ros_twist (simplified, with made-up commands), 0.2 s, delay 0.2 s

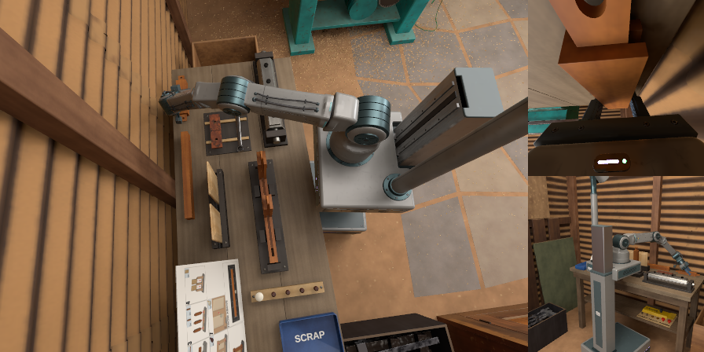R 723 -327 17, 9 -70 -70, 99 14 -2, 45. Base. Camera 344 377 1072, 1 -29 -96, -100 -2 0

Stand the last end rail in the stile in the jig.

twist: {linear: {x: 0.001, y: -0.001, z: 0.117}, angular: {x: 0.00, y: 0.00, z: 0.00}}
gripper: {position: 0.035}
cmd_vel: {linear: {x: 0.000, y: 0.000}, angular: {z: 0.00}}
